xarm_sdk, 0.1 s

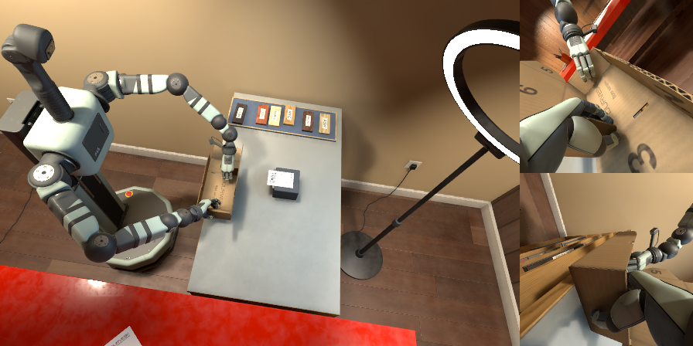R 575 -112 894, 56 2 -83, -1 100 2, 32, tips 13 23 104, 18 68 105, 3 66 105, -10 84 102. L 589 97 873, 2 -4 -100, -12 99 -4, 15, tips 13 -30 103, 18 -56 104, 4 -60 104, -10 -56 102. Base. Camera 756 -631 2179, -1 50 -86, 99 14 7
right.set_servo_cartesian([574.7, -111.9, 893.9, 178.8, 34.2, 179.9])
right.set_gripper_position(335)
right.move_thumb(12.6, 22.7, 103.6)
right.move_index(17.8, 68.3, 105.4)
right.move_middle(3.3, 65.9, 105.4)
right.move_ring(-10.4, 83.8, 102.1)
left.set_servo_cartesian([588.5, 96.9, 873.2, -177.7, 0.6, -173.3])
left.set_gripper_position(162)
left.move_thumb(13.3, -29.9, 102.5)
left.move_index(17.6, -56.1, 104.0)
left.move_middle(3.5, -59.7, 104.3)
left.move_ring(-10.4, -56.5, 102.3)
base.move(0.0, 0.0, 0.0)

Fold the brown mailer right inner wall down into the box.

right.set_servo_cartesian([576.9, -114.0, 892.2, 178.9, 34.1, 180.0])
right.set_gripper_position(277)
right.move_thumb(13.1, 25.5, 103.1)
right.move_index(17.8, 63.6, 104.8)
right.move_middle(3.6, 63.7, 104.9)
right.move_ring(-10.4, 83.6, 102.1)
left.set_servo_cartesian([585.7, 99.9, 856.7, -178.8, 0.0, -173.6])
left.set_gripper_position(218)
left.move_thumb(13.2, -27.3, 103.6)
left.move_index(17.6, -58.4, 105.1)
left.move_middle(3.4, -62.7, 105.3)
left.move_ring(-11.1, -57.1, 102.3)
